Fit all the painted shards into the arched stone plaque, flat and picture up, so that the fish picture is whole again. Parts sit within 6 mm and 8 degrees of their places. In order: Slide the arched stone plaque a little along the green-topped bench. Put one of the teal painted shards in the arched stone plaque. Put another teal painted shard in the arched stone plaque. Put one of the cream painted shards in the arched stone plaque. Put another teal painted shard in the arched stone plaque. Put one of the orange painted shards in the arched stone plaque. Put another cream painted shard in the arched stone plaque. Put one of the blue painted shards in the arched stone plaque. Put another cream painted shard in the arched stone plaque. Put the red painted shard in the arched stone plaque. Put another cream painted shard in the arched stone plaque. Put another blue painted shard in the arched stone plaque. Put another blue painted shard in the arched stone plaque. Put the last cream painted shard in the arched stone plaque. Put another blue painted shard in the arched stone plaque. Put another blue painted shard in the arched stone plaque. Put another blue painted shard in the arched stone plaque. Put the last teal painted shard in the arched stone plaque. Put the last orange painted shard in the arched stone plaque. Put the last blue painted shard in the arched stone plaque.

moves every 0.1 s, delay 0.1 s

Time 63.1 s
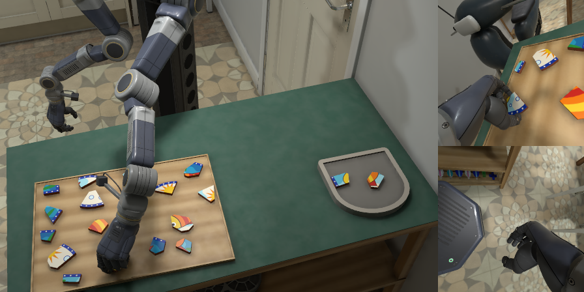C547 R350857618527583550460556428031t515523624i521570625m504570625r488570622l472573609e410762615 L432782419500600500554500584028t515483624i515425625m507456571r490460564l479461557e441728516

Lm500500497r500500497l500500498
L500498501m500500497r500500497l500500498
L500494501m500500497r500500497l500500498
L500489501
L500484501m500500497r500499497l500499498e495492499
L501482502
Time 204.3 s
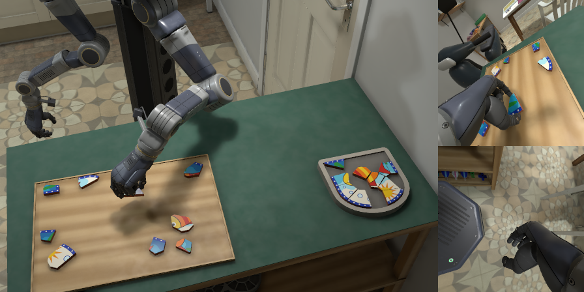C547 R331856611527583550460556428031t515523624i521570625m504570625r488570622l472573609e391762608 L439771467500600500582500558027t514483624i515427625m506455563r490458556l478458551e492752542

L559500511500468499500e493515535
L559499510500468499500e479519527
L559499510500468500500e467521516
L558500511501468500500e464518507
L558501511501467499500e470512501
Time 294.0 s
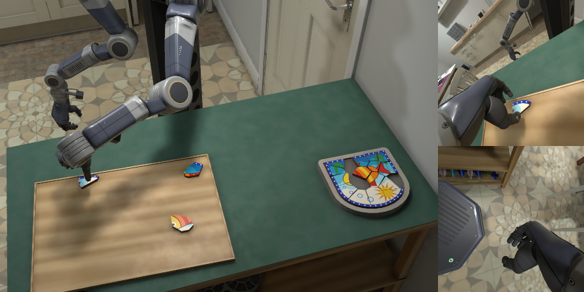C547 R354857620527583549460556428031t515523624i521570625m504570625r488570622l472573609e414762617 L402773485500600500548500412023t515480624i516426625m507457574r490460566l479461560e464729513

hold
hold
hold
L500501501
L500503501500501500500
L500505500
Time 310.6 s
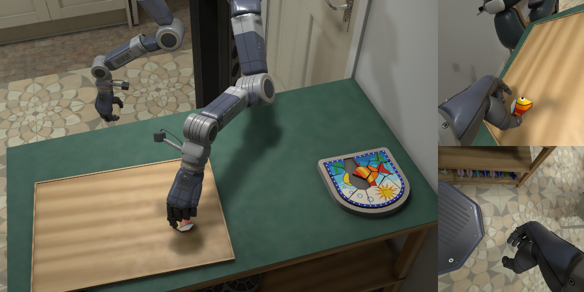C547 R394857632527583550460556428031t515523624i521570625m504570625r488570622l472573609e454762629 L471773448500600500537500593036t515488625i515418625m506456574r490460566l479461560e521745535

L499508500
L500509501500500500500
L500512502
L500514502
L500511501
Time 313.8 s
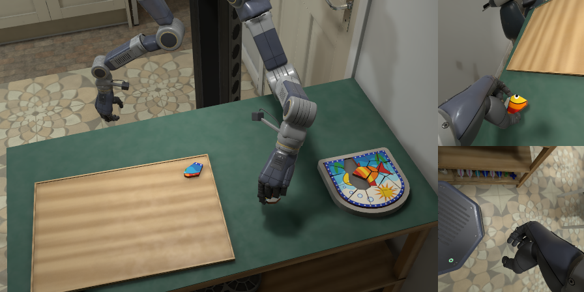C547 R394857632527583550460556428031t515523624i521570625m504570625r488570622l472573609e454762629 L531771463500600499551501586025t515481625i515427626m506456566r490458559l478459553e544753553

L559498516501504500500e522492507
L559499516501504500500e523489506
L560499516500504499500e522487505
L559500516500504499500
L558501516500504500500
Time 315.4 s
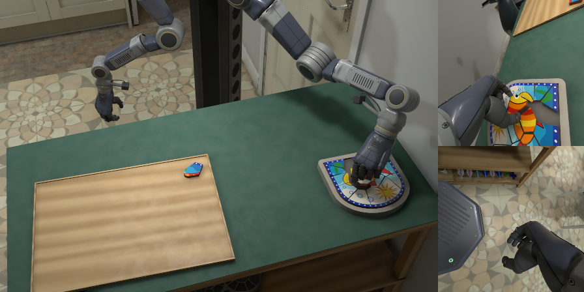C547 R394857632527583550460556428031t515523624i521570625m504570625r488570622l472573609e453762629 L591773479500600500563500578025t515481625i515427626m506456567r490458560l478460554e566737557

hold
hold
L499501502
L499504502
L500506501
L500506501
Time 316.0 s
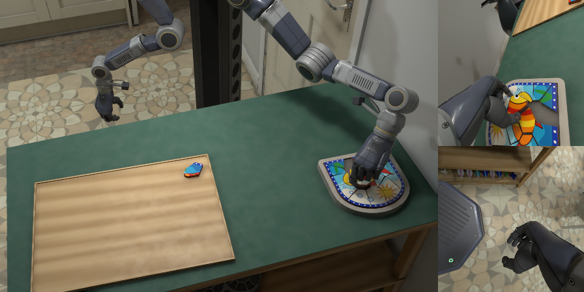C547 R394857632527583550460556428031t515523624i521570625m504570625r488570622l472573609e453762629 L591775479500600500563500578025t515481625i515427626m506456567r490458560l478460554e566738557

L499504501
L499502501
L500501501
Lt501496499i501504499
Lt500499500i500501500
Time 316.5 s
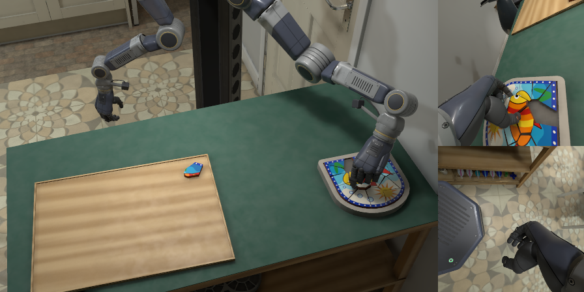C547 R394857632527583550460556428031t515523624i521570625m504570625r488570622l472573609e453762629 L591777479500600500563500578025t515481625i515427626m506456567r490458560l478460554e566738557

Lt500501500i500499500
L499499502t500502500i500498500
Lt500503500i500496500
Lt500504500i500495500
Lt500503500m500500503r500500502l500500502
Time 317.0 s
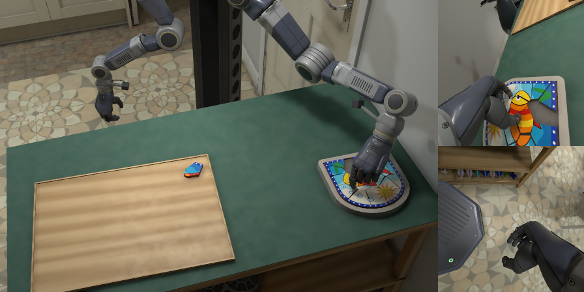C547 R394857632527583550460556428031t515523624i521570625m504570625r488570622l472573609e453762629 L591777479500600500563500578029t515484625i515424626m506456567r490458560l478460554e566738557

Lt500501500m500500505
Lm500500505
Lm500500504r500500502l500500502
Lt500499500
Lr500500502
Lm500500501r500500502l500500502
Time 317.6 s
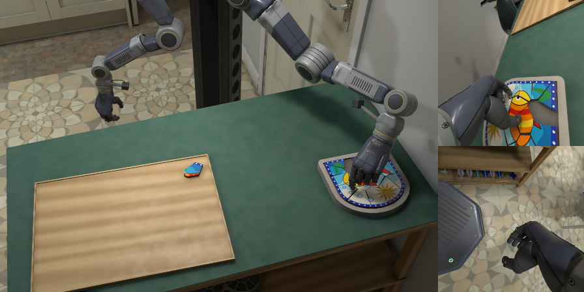C547 R394857632527583550460556428031t515523624i521570625m504570625r488570622l472573609e453762629 L591777479500600500563500578032t515485625i515421626m506456574r490458563l478460557e566738557

hold
L500494501l501500501
L499489501t500504500i500496500r500501501l501501501
L492487502t500510500i500490500
L483488504500499501500r500501501
L469491506
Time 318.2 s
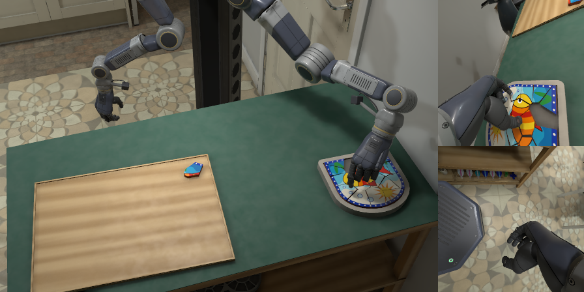C547 R394856632527583550460556428031t515523624i521570625m504570625r488570622l472573609e453762629 L589773479500600500563500578041t515491625i515414626m506456574r490459565l479461559e566739557

L455493507500498500500e484525514
L444497508e479529516
L438499509500498500500e475528515
L436499509500498501500
L436498509500498501500
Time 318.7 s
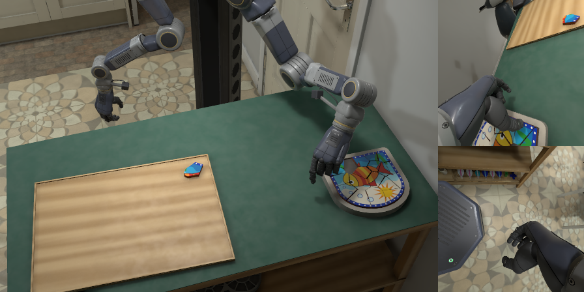C547 R394856632527583550460556428031t515523624i521570625m504570625r488570622l472573609e454762629 L561771483500600500560500580047t515495625i515411626m506456574r490460566l479461559e556752564

L436499510500498500500
L436499510500498500500
L437499509500498501500
L437499509500498501500
L436499509500498500500e482508505
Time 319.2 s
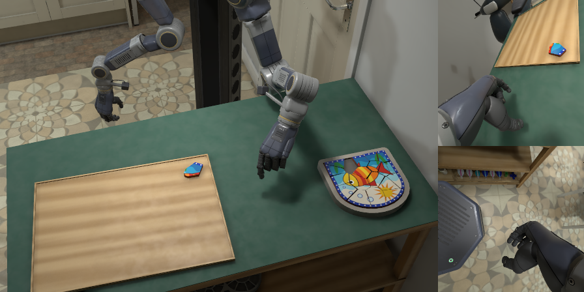C547 R394857632527583550460556428031t515523624i521570625m504570625r488570622l472573609e454762629 L527771487500600500557500582047t515495625i515411626m506456574r490460566l479461559e541762570

L436500509500498500500e485506503
L436501510
L437502510500498500500
L441502509500498500500
L446502508499498501500
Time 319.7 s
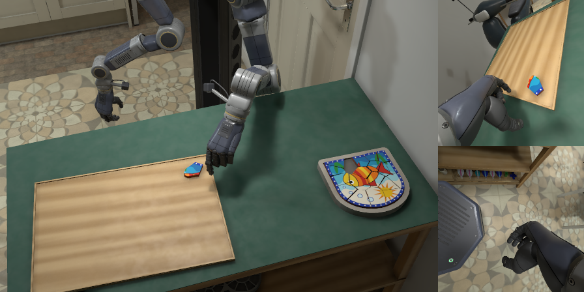C547 R394857632527583550460556428031t515523624i521570625m504570625r488570622l472573609e454762629 L492772492500600500554500584047t515495625i515411626m506456574r490460566l479461559e532765570

L460502506
L475502504
L489501502500499500500
L496500501
hold
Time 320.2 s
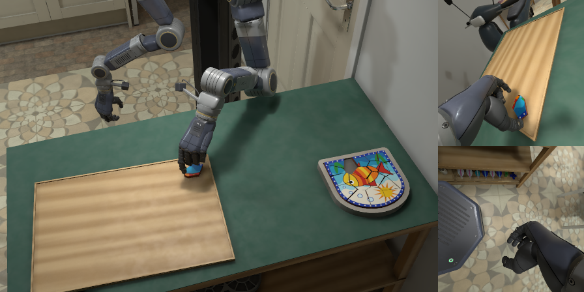C547 R394857632527583550460556428031t515523624i521570625m504570625r488570622l472573609e454762629 L476773494500600500552500586047t515495625i515411626m506456574r490460566l479461559e528765568

hold
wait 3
L500503502
L499506502500501500500
L499508502
L500510501
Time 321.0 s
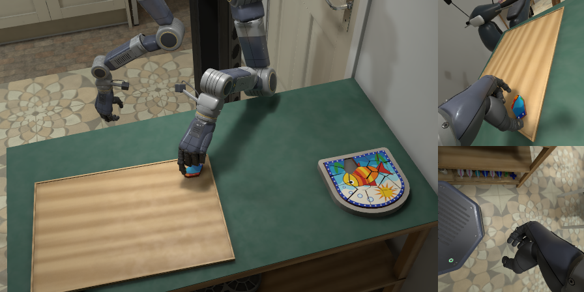C547 R394857632527583550460556428031t515523624i521570625m504570625r488570622l472573609e454762629 L476775494500600500552500585047t515495625i515411626m506456574r490460566l479461559e527766569

L501513501
L500513501
L500511501
L501507501t500498500i500503500
L501503501t500490500i500511500
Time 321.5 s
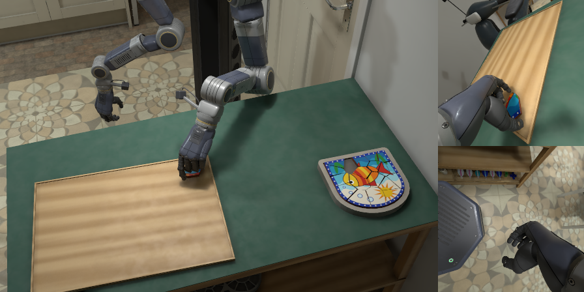C547 R394857632527583550460556428031t515523624i521570625m504570625r488570622l472573609e454762629 L476781494500600500552500585047t515495625i515411626m506456574r490460566l479461559e526767573

L500501501i500511500
Lt500491500i500504500
Lt500502500i500501500
Lt501498500i501505500m500500499r500500499
Lt501494499i501511499m500500497r500500497l500500497
L500501501t501490499i501512498l501500497
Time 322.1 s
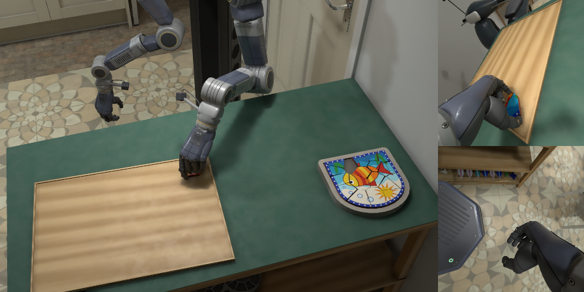C547 R394857632527583550460556428031t515523624i521570625m504570625r488570622l472573609e454762629 L476782494500600500552500585037t515490625i515420626m506456574r490460566l479461559e526767574

Lm500500497r500500497
L500500501t501487499i501512499m500500497r500500497l501499498
L500495501m500500497l501499498
L500490501m500500497r500500497l500500498e505497492
L501484500i501512498m500500497l500500498
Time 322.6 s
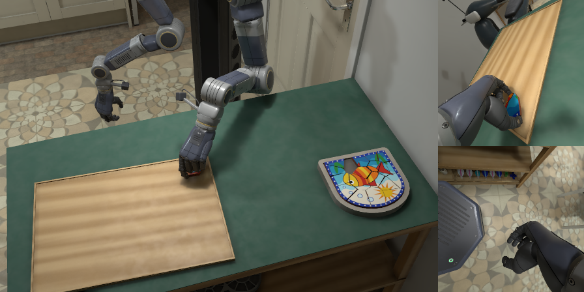C547 R394857632527583550460556428031t515523624i521570625m504570625r488570622l472573609e454762629 L476781494500600500552500585035t515489624i515422626m506456569r490460561l479460555e526767573

L502482501t500487499m500500497r500499497l500500498
L507482501500499500500
L515484501500497500500m500500497r500499498l500499498
L530488501500495500500
L545493501500493500500
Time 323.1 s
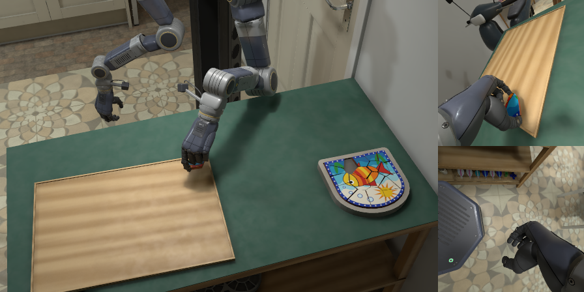C547 R394857632527583550460556428031t515523624i521570625m504570625r488570622l472573609e454762629 L479773494500600500551500586035t515489624i515422625m506456565r490459557l479460552e528766569

L555497501501491500500t501488499m500499499r499499499l500499499
L560499501501490500500
L561499500500489500500
L561499500500489500500
L562499501500490499500e509499506
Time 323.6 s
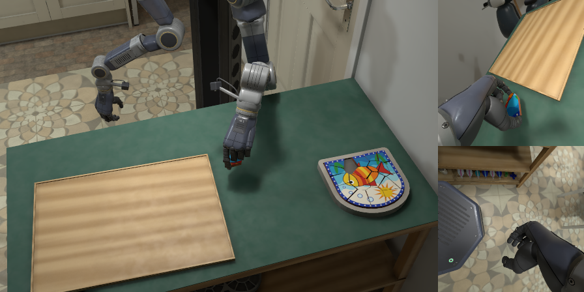C547 R394857632527583549460556428031t515523624i521570625m504570625r488570622l472573609e454762629 L508771494499600500535500594035t515489624i515422625m506455563r490458556l478458551e529767577

L562500501500490499500
L562500501500489500500
L562499500500489500500
L561499501500490499500
L561499501500490499500
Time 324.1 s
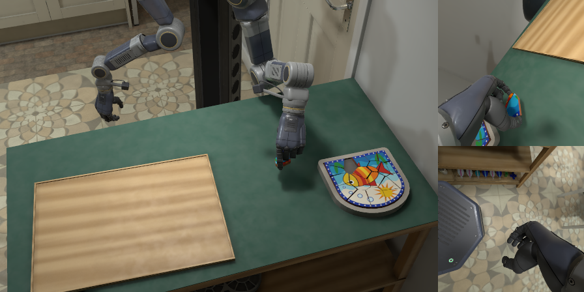C547 R394857632527583550460556428031t515523624i521570625m504570625r488570622l472573609e454762629 L542772494499600500516500599035t515489624i515422625m506455563r490458556l478458551e534766578

L562500501500490500500
L561501501500489500500e522491496
L558501501500490499500
L552502501500491499500
L538502501499493499500
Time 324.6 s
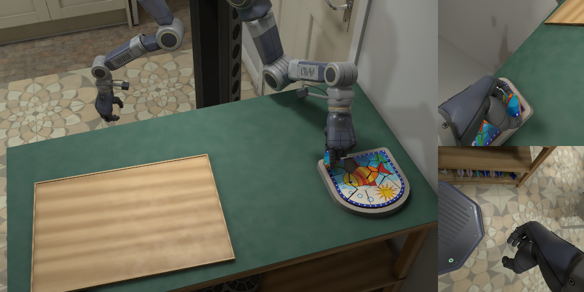C547 R394857632527583550460556428031t515523624i521570625m504570625r488570622l472573609e454762629 L576772494499600501497499600035t515489624i515422625m506455563r490458556l478458551e545762575

L523501501499496499500
L511500501500498499500
L504499501
L500499501
hold
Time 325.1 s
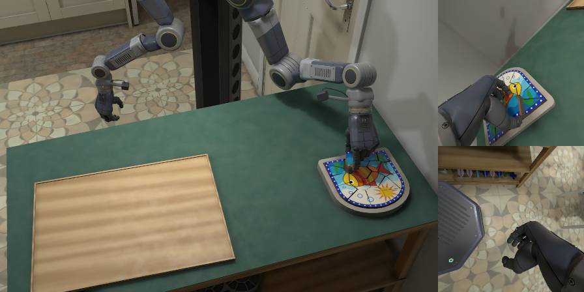C547 R394857632527583550460556428031t515523624i521570625m504570625r488570622l472573609e454762629 L588773494500600501490499599035t515489624i515422625m506455563r490458556l478458551e549759573

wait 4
L499500501
L499502501499499500500
L498503501
L498503502
L499504502
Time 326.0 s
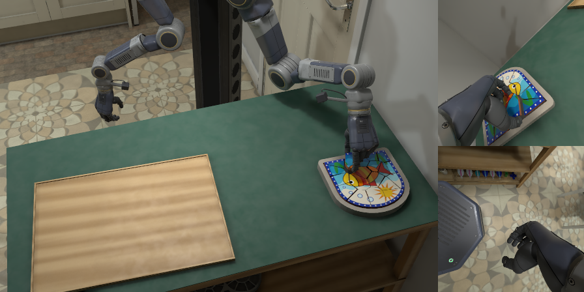C547 R394857632527583550460556428031t515523624i521570625m504570625r488570622l472573609e454762629 L588775493500600500489500599035t515489624i515422625m506455563r490458556l478458551e548760574

L500504501
L500503501t502487499r500499500
L499502501
L499501501
L499501501t501490499i501509499
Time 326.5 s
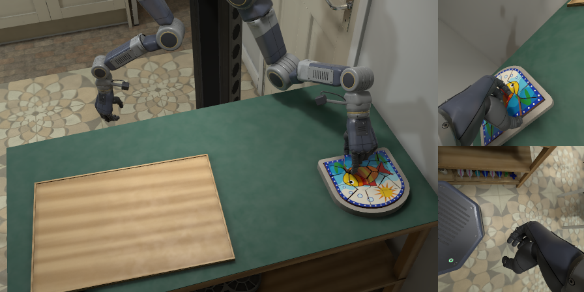C547 R394856632527583550460556428031t515523624i521570625m504570625r488570622l472573609e454762629 L587777493500600500489500599035t515489624i515422625m506455563r490457556l478458551e547761575

Lt500497500i500503500
L500499502t500501500i500499500
Lt500502500i500498500
Lt500503500i500497500
Lt500504500i500496500
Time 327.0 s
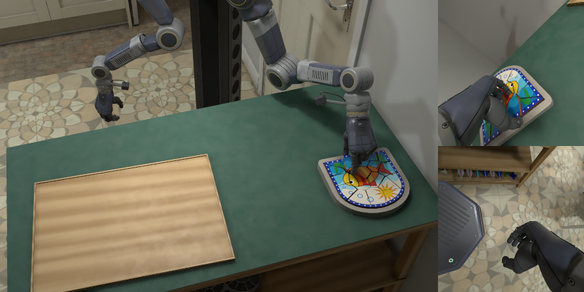C547 R394857632527583550460556428031t515523624i521570625m504570625r488570622l472573609e454762629 L587777494500600500489500599038t516491624i515421625m506455563r490457556l478458551e547761575

Lt500503500i500493500m500501505r500502503l500502504
Lt499500500i500493500m500501506r500501503l500501503
Li500496500m500500506r500502506l501502506
Lt500498500i500499500m500500506r500500504l501500503
Li500501500m500500505r500500504l500500503
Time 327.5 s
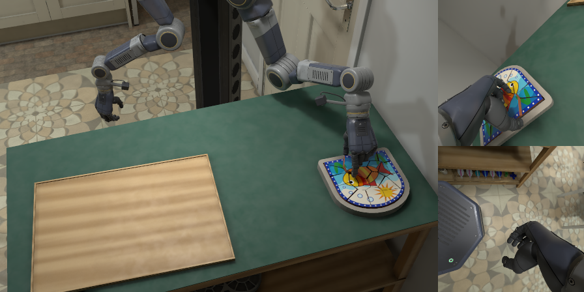C547 R394857632527583550460556428031t515523624i521570625m504570625r488570622l472573609e454762629 L587777494500600500489500599044t515494624i515413625m506456569r490459560l478460555e547761575

Lr500500502l500500502
Lm500500502r500500502
Lr500500502
L499497501l501500501
L499494501r500501501
L499490501r500501501
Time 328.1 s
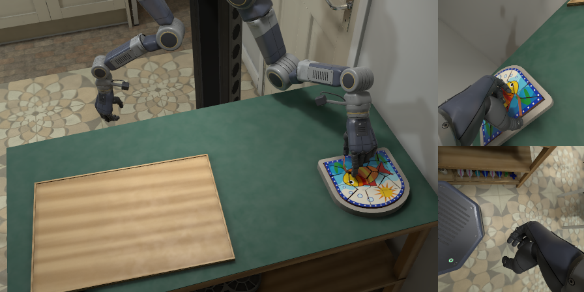C547 R394856632527583550460556428031t515523624i521570625m504570625r488570622l472573609e454762629 L587777494500600500489500599043t515492624i515413625m506456574r490459565l478460559e547761575

L498488499l500501501
L494489494
L490493489
L488498487
L489502489
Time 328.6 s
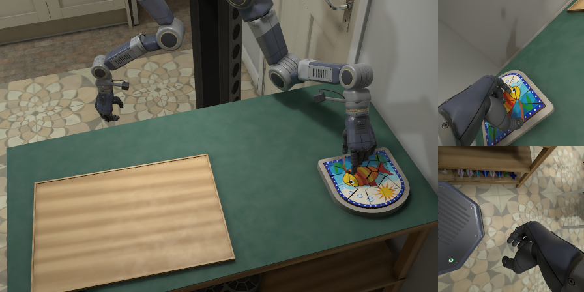C547 R394856632527583550460556428031t515523624i521570625m504570625r488570622l472573609e454762629 L585773491500600500489500599043t515492624i515413625m506456574r490460566l478461560e548759572

L494505494
L498507498
L500507500
L500506501
L500503502
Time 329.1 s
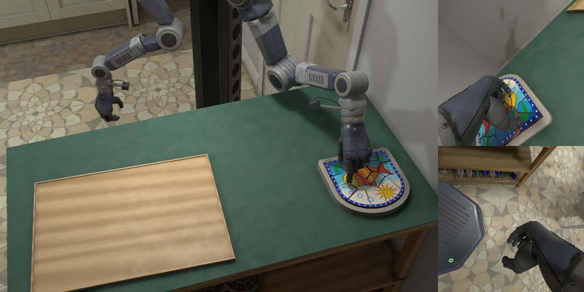C547 R394856632527583550460556428031t515523624i521570625m504570625r488570622l472573609e454762629 L582776487500600500489500599043t515492624i515413625m506456574r490460566l478461560e547760571

hold
L502499501
L503499500
L503499500
L503499500
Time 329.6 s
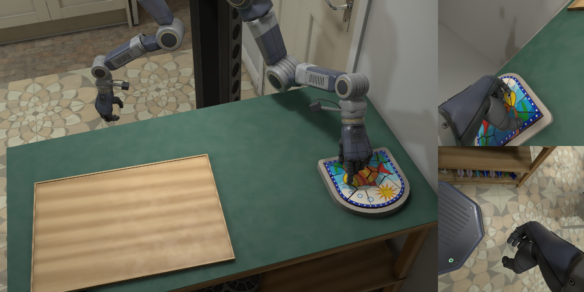C547 R394857632527583550460556428031t515523624i521570625m504570625r488570622l472573609e454762629 L583777487500600500489500599043t515492624i515413625m506456574r490460566l478461560e547760571

L504499500
L503498501
hold
L500499501
L499499501
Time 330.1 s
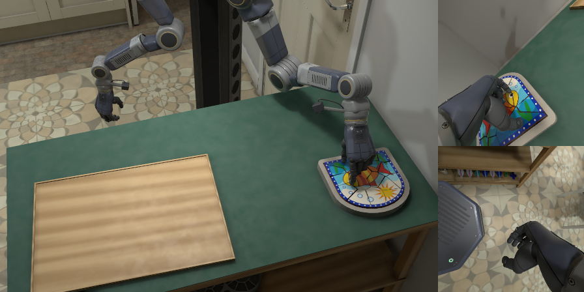C547 R394857632527583550460556428031t515523624i521570625m504570625r488570622l472573609e454762629 L585777486500600500489500599043t515492624i515413625m506456574r490460566l478461560e548759571

L499498501
L499496502
L500493502e505498501
L503491504
L507491507
L511494511
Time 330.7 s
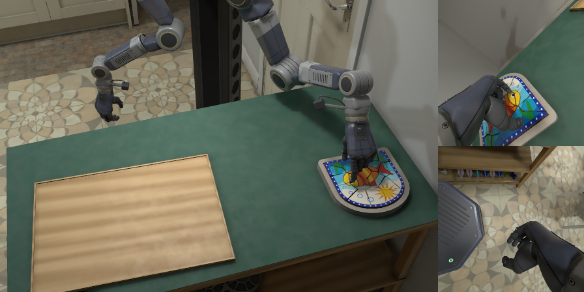C547 R394857632527583550460556428031t515523624i521570625m504570625r488570622l472573609e454762629 L586774487500600500489500599043t515492624i515413625m506456574r490460566l478461560e549759571

L515497514
L515498514
L512499511
L506499507
L502499504
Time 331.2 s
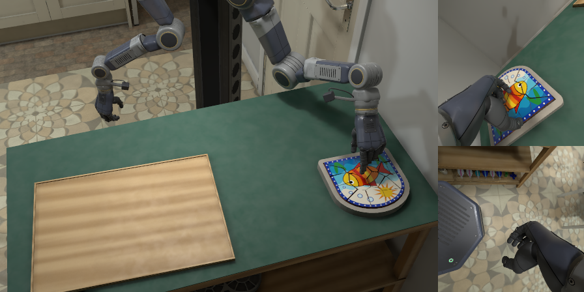C547 R394856632527583550460556428031t515523624i521570625m504570625r488570622l472573609e454762629 L593773493500600500489500599043t515492624i515413625m506456574r490460566l478461560e551758573

hold
hold
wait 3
L503495499501498500500
L507489497503497499500t500505500i500496500
L513481495506495498500t500513500i500487500
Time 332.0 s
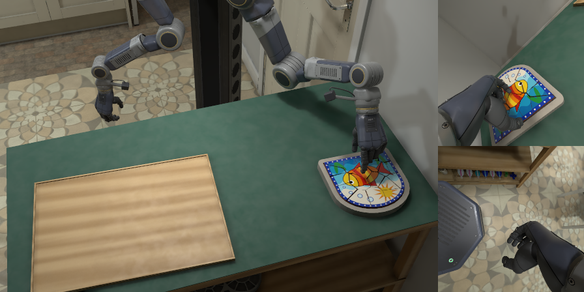C547 R394857632527583550460556428031t515523624i521570625m504570625r488570622l472573609e454762629 L593773493500600500488499599043t515492624i515413625m506456574r490460566l478461560e552758572

L518476492508492498500t500518499i500485500
L522471490510490499500t500514498i500487498
L523468490511490499500
L523468490510490499500
L520471491509491499500i500497499
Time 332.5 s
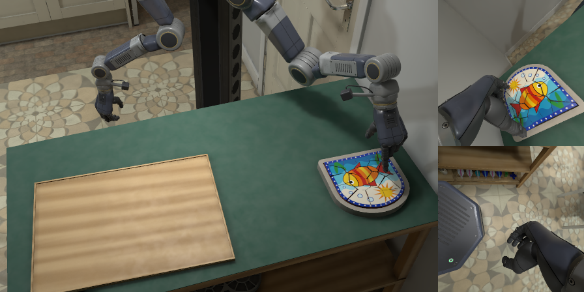C547 R394856632527583550460556428031t515523624i521570625m504570625r488570622l472573609e454762629 L604760489501599517473484595069t515511623i515397625m506456574r490460566l478461560e563744561

L515479494507494499500
L510486497504496500500
L505493499502498500500
hold
hold
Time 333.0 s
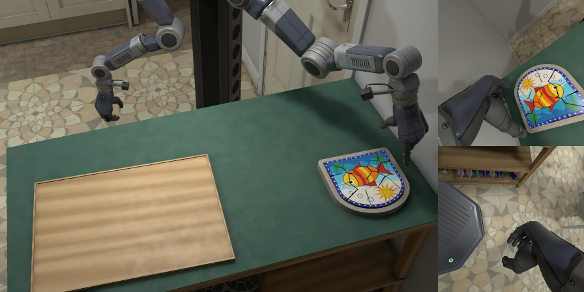C547 R394857632527583550460556428031t515523624i521570625m504570625r488570622l472573609e454762629 L611750486499596528463474589071t515512623i515394624m506456574r490460566l478461560e569730553

hold
hold
hold
hold
hold
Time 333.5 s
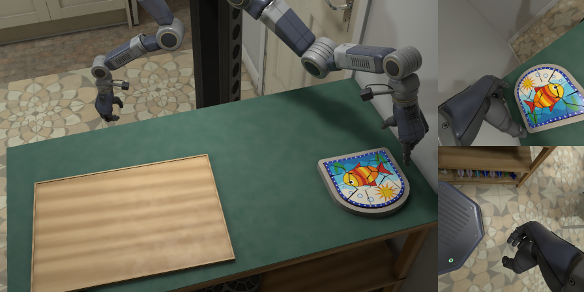C547 R394857632527583550460556428031t515523624i521570625m504570625r488570622l472573609e454762629 L611750486499596528463474589071t515512623i515394624m506456574r490460566l478461560e569730553

hold
hold
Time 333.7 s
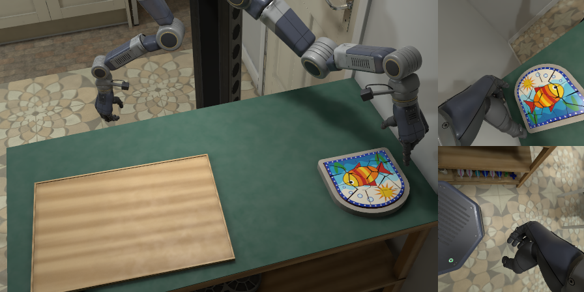C547 R394857632527583550460556428031t515523624i521570625m504570625r488570622l472573609e454762629 L611750486499596528463474589071t515512623i515394624m506456574r490460566l478461560e569730553

hold
hold
hold
hold
hold
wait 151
done
